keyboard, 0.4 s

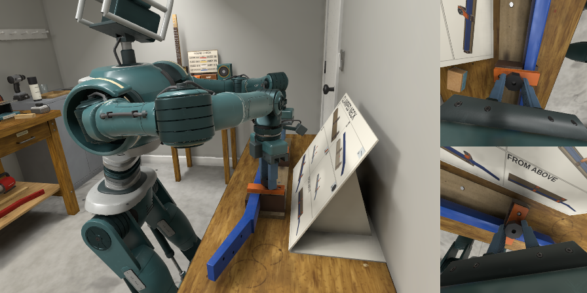R 99 368 702, -1 100 0, 35 0 -94, 32. L 169 368 980, 0 100 0, -93 0 36, 32. Base. Camera 1338, -2 35 94, 100 7 0

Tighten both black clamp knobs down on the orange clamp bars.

R> e48 x32 L> e49 l1 x32
